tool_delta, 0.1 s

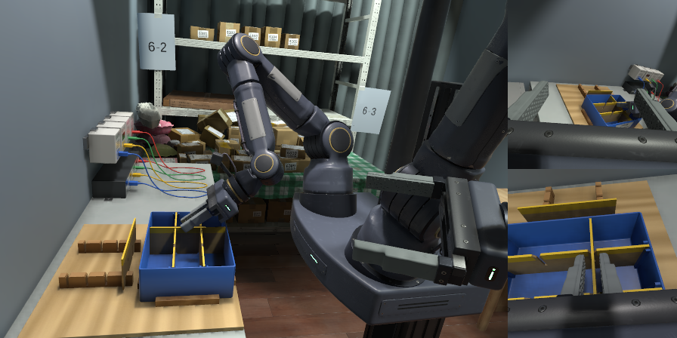R -118 382 714, -77 62 -14, -18 0 98, 18. L 146 155 349, -93 7 37, 33 -31 89, 110. Base. Camera 1276, 3 32 95, 100 -9 0

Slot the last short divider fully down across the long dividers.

R523499488503500498500 L500500500500500500500 B500500500
